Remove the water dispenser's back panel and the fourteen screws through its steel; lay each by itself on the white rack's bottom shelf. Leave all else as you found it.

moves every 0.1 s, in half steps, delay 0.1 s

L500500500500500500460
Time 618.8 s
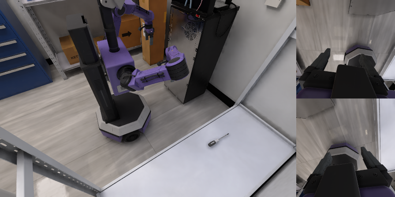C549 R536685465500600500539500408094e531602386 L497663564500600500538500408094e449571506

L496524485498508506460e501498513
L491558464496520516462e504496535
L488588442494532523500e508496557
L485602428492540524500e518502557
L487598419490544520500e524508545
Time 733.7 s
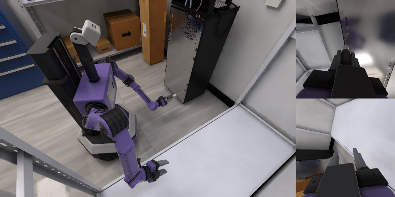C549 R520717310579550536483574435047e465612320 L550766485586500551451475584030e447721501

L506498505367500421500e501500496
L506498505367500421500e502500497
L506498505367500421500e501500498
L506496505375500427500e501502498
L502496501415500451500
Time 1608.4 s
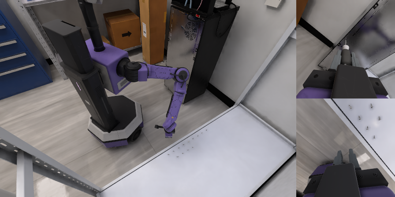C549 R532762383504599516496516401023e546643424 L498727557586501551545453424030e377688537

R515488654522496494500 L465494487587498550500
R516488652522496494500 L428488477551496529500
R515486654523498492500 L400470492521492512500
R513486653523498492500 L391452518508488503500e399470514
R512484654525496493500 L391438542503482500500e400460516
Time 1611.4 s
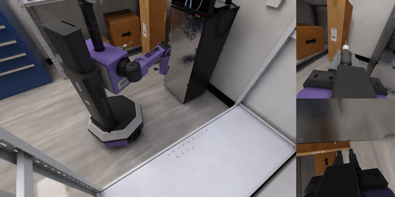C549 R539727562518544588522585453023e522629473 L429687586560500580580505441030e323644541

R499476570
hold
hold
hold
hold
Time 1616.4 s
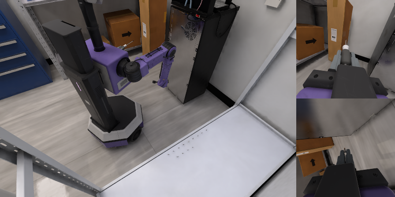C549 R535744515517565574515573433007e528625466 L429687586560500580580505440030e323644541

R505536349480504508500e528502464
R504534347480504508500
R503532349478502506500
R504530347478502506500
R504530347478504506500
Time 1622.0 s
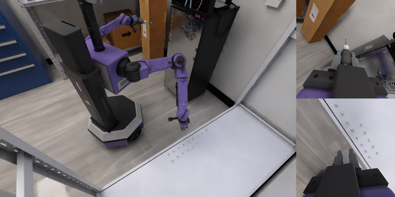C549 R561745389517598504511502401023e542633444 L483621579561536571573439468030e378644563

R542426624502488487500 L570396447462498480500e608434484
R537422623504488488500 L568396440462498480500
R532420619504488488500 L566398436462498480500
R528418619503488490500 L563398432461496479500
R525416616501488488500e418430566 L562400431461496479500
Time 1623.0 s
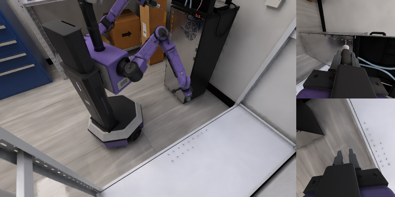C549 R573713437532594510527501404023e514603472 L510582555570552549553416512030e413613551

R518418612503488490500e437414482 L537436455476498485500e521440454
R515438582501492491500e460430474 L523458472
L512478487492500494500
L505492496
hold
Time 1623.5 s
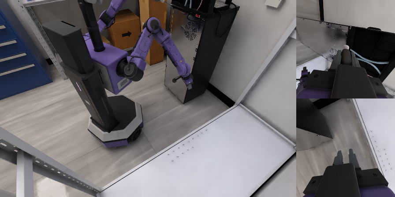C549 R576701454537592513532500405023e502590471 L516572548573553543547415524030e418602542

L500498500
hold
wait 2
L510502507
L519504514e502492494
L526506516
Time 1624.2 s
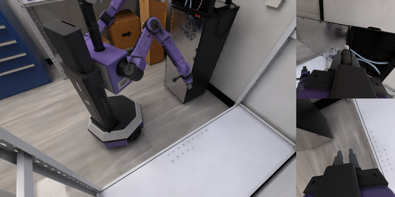C549 R576700454537592513532500405023e502590470 L516572548574553543547415524030e418601542

L522506514
L517504510
L514504508
L511504505
L506506505
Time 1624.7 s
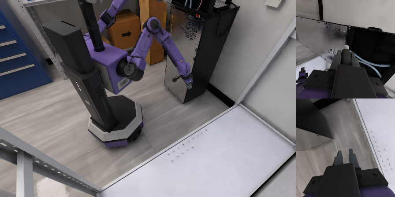C549 R576700454537592513532500405023e502590470 L520573551574553542547415524030e419601540

L502506504
L500506503
L499506502
hold
L497504498
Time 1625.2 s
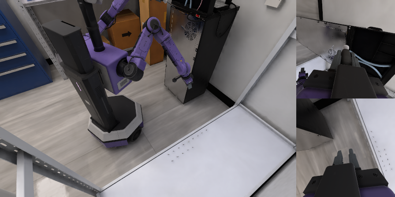C549 R576700454537592513532500405023e502590470 L521574551574552542547415524030e419601541

L494504498500498500500
L489502495
L486502492
L483502490
L481502489
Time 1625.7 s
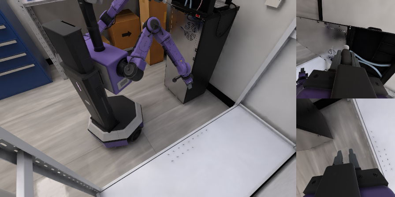C549 R576700454537592513532500405023e502590470 L519574550574552543546414524030e418602542

L479502488
L475502487
L473502486
L473502486
L476502485
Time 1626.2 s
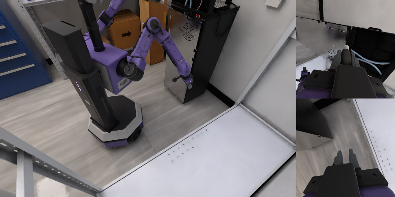C549 R576700454537592513532500405023e502590470 L514574547574551543546414523030e415602545

L479502488
L483500490
L486496492
L487484493
L484474491
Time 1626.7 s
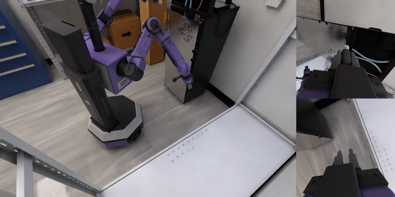C549 R576700454537592513532500405023e502590470 L511574545574552543546415524030e413602546

L464466479
R500498500 L440472464
L416492452e456492523
L405518444e449506533
L399544442e445518539
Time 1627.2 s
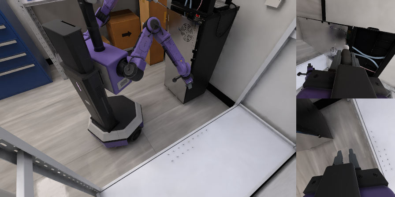C549 R576700454537592513532500405023e502590470 L501570539574552543546414524030e409598547

L397562441
L397570441
L402570444
L430552460
L460530476
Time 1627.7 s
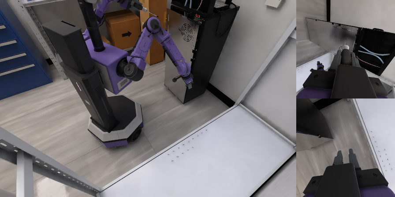C549 R576700454537592513532500405023e502589470 L481581528574551543546414524030e397602555

hold
hold
hold
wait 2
R499504502498498499500e504498495
R498510506497494498500e510494490
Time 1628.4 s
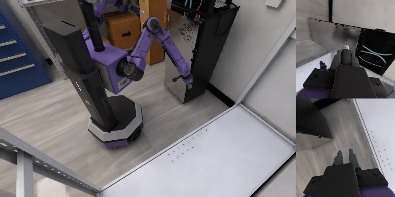C549 R576700454537592513532500405023e502589470 L478584526574552543547415524030e394603556

R497520510494488498500e517490483
R496526516490484497500e525488476
R491534523488478496500e532484466
R484536533484474496500e536480457
R475538541481470499500e541478446
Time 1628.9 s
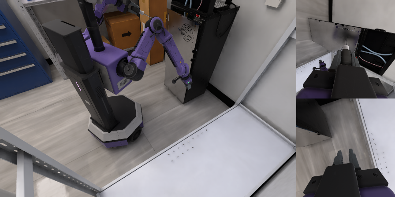C549 R575705457537592511542494409023e505588467 L478584526574552543546415524030e394603556

R464534553477466501500e546476437
R452528567476460505500
R438514579474456509500e550478417
R425496591475450514500e550482410
R412474599475442521500e549486405
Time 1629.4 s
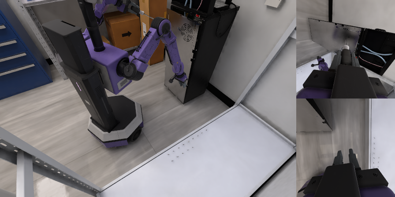C549 R567711469534594505563482425023e515583455 L478584526574552543546415524030e394603556

R400448605477434528500
R391420607482426532500
R386390603487418535500
R386364593491412536500e539508390
R392340578499404536500e538516392
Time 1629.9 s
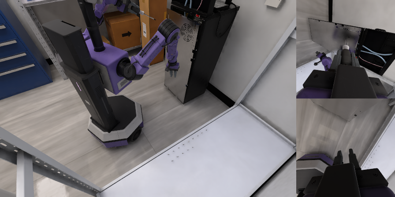C549 R546698489514599503593488465023e523581436 L478584526574552543546415524030e394603556

R401326559504400532500e534524394
R412316537510398527500e528526402
R424318517515398523500e524530412
R437324499517402517500e520530421
R450340484519408511500e516530430
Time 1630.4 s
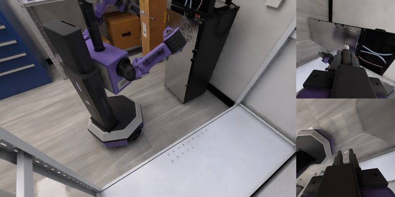C549 R528663499490599509595506532023e529584415 L478584526574552543546415524030e394603556

R463358476520418507500e512530442
R474382471518430503500e509526453
R481408472516444502500e507522463
R488434476513460499500e504516474
R493460485508476499500
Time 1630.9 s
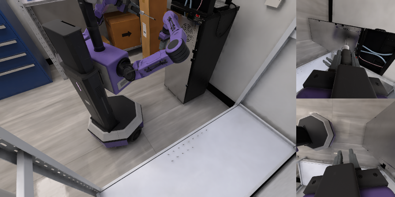C549 R521638494481597514566502575023e532590403 L478584526574552543546415524030e394603556

R497480493503488500500
R500494497
hold
hold
L521486530509502487500
L543472560519504474500e504550518
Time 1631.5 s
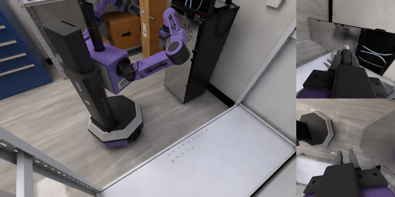C549 R520634493480597515560500580023e532591401 L478584526574552543547415524030e394603556

L556460587527506463500
L557458593529506459500
L549456592533504457500e485570524
L545458589535504459500e472560522
L536462583538504461500e469558519
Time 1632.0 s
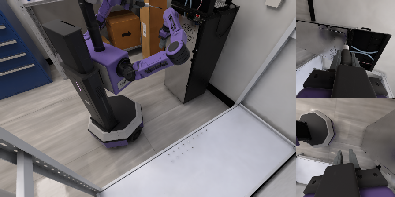C549 R520634493480597515560500580023e532591401 L488577540584528547528404508030e394614560

L530468578540506462500
L524476569542506466500
L518480564543506467500
L513488554544504470500
L509494546545506471500
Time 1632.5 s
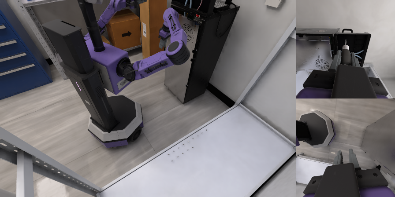C549 R520634493480597515560500580023e532591401 L494571556588494547504402481030e389627563

L504502535548506475500e478578499
L501510526550506479500
L499522514550508482500
L498530506551510485500
L497540498551510487500
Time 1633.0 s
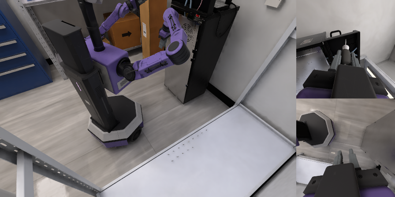C549 R520634493480597515560500580023e532591401 L495572563587466537487414451030e384642563

L498550489550512492500
L497560480551512495500
L497570473551514497500
L496580465552516500500
L495588459549518503500
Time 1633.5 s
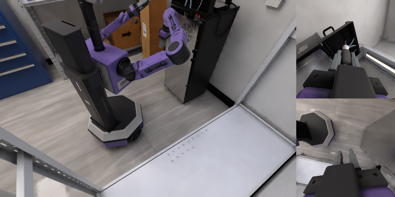C549 R520634493480597515560500580023e532591401 L494582561587452515478436426029e376653561

L493596455548520505500
L491602451549520508500
L489610447547522509500
L485618445545522513500
L484624444544524514500
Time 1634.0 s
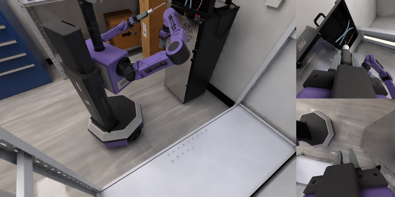C549 R520634493480597515560500580023e532591401 L493601552589455488469463412029e368661558

L479630443544524517500e452496495
L475634442543526519500
L468638442542528520500
L462640443539528521500
L456642444539528521500
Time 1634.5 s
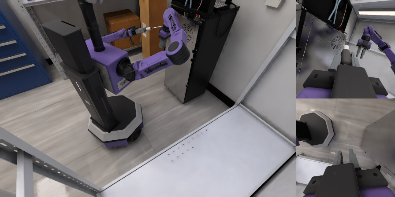C549 R520634493480597515560500580023e532591401 L489627541589473462458486411029e359661556

L453644446538530522500
L450638449535530523500
L461600465524522518500
L477556481
hold
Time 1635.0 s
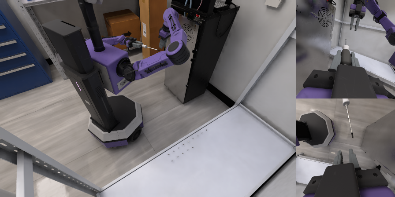C549 R520634493480597515560500580023e532591401 L480654531582498442442499418029e352658555

hold
hold
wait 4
L503498500
hold
hold
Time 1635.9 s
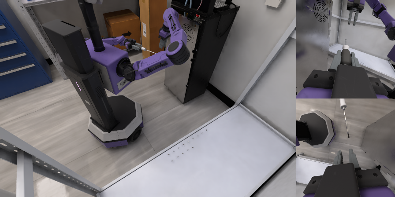C549 R520634493480597515560500580023e532591401 L479657530580500440440500420030e351658555

hold
hold
R468502531500500500529e505494531
R436506562e500478562
R410510588e490464589
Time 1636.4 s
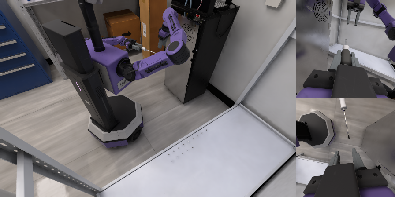C549 R518634495480597515560500580052e532591402 L479656530580501440440500420030e352658555

R398510597e478456600
R394510599e468456605
R394514599e463460609
R398528594e462470608
R405548587501498498500e459476601
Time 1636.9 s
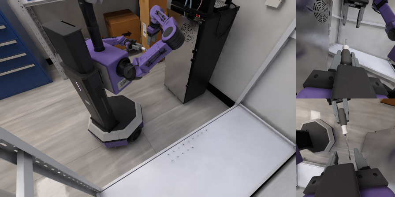C549 R499637513481597514560501580052e528583421 L479656530580500440440500420030e352658555

R425572569e468490585
R445588549
R466586530
R478574516
R486558509
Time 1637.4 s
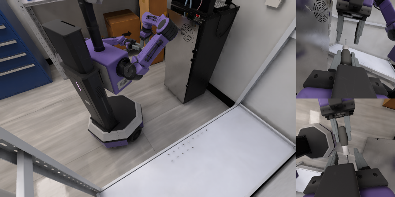C549 R486651525481597513559500581052e522581438 L479657530580500440440500420030e352658555

R490544507502500501500
R495528504
hold
R500506500
hold
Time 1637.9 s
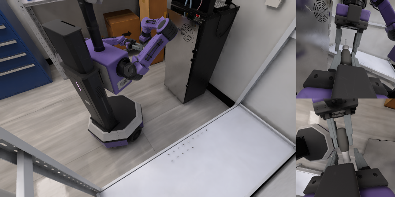C549 R484658526481597514559500581052e522582442 L479657530580500440440500420030e352658555

hold
hold
R500500500500500500460
R500500500500500500460
R500500500500500500460
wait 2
R500500500500500500469
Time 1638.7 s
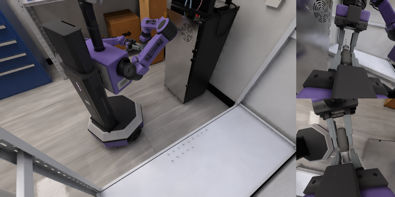C549 R484658526481597514559500581025e522582442 L479657530580500440440500420030e352658555

hold
hold
L498500499500500500522
hold
hold
R498498499
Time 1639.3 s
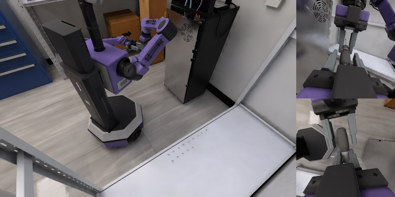C549 R485658526481597514559500581025e522582442 L479657530580500440440500420052e351658555

L489500509
L466500527
L437502543
L411506552498502503500e426472476
L398518535494504508500e416464469
L393536502490506517500e415456464
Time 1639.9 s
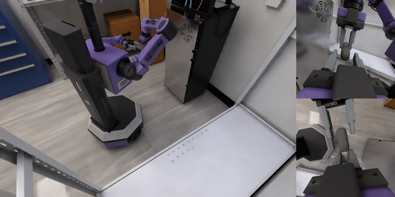C549 R484658526481597514559500581025e522582442 L471657535580501441441500420052e344655553

R519500487 L397552465484508526500
R550500462 L402564437481510530500
R580500440e543518423 L408570422479510532500
R595500426502502501500e549526405 L411572414478512534500
R584502435e541528416 L413572412478512534500
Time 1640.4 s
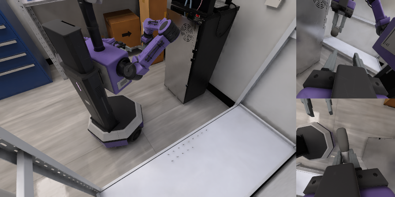C549 R490658522481597515559500581025e525583436 L451667530577507437439482423052e329645546

R554502455 L414570411477512532500
L428558426480510528500
L452538451
hold
hold
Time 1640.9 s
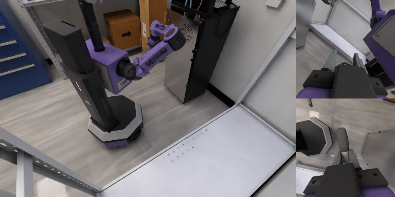C549 R501658513480597515560500580025e531587425 L436679514571512431440460431052e322637540

hold
hold
hold
hold
B499500499
B493500494
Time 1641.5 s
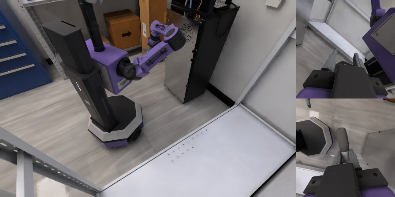C549 R501658513480597515560500580025e531587425 L435680513570513430440459432052e321637540

B480500483
B465500474
R499496494 B453501468
B445501460
B441501455
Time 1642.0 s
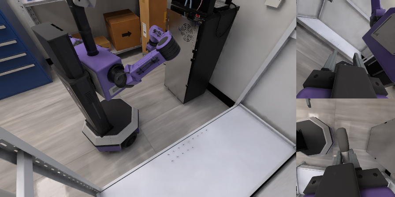C549 R498659491482597517568500573025e520587404 L433680498562513423433459439052e322637538

L501500498 B440501454
B443501454
B451501459
B462500468
B475499479
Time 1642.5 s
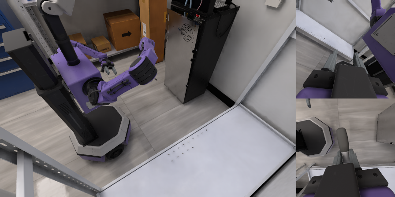C549 R486658454485597520580499561025e492587364 L422680472549513414423459451052e320637530

L500500503 B489499490
R502500504 B498499490
B501499479
R500500500 B501499464
R500498497 B501499452
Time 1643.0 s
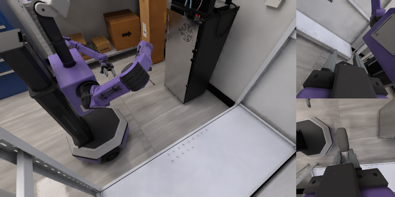C549 R485659446486597520583500556025e484587354 L422680468544513411421458455052e322637529

B500499442
R501500498 B500499433
R500498497 B500499427
L501500498 B500499424
B500499424
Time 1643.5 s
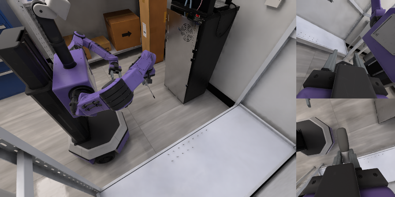C549 R491658420491597523594500535025e471587332 L436680456522513403413459475052e350637539

B500499425
B500499429
B500499435
B500499444
B500499455
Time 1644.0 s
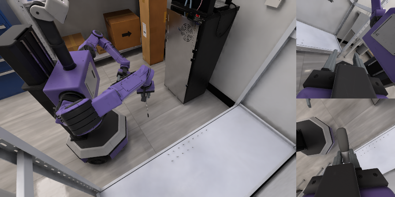C549 R491658390498597525600500510025e448587310 L447680439496513401409459498052e387637542

L499500502 B500499468
B500499481
R500500503 B501499494
L499500502 B506499504
B514499511
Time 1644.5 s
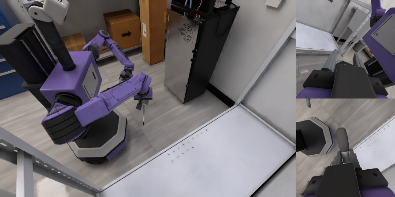C549 R490658381500597525600500501025e438587304 L449680433488513402409459506052e401637540

B523500518
B532500525
R502500501 B540501531
B547501535
R502500501 B553502539
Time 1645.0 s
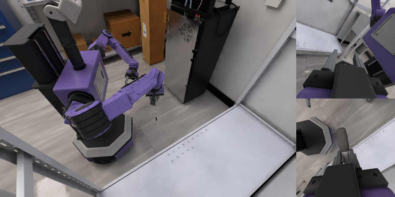C549 R507658389499597525600500508025e456587308 L463680439494513401409459500052e408637542

B559502542
R500500503 B564503545
L500500503 B568504547
B570504548
L499500502 B572504546
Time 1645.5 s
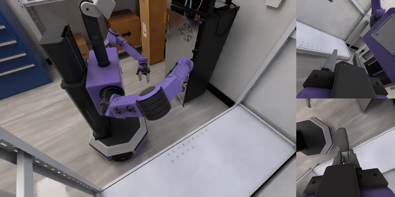C549 R541658411495597524597500523025e502587323 L490680454509513401410459487052e419637547

B573504546
B572504546
B570504543
B567504540
B563503538
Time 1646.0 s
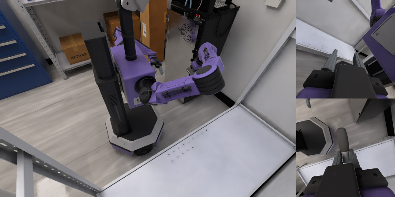C549 R575658442491597523592500539025e552587348 L518680475525513404414459472052e433637555

L500500500 B558503534
B553503531
B546502527
B539502521
R500498497 B531501516
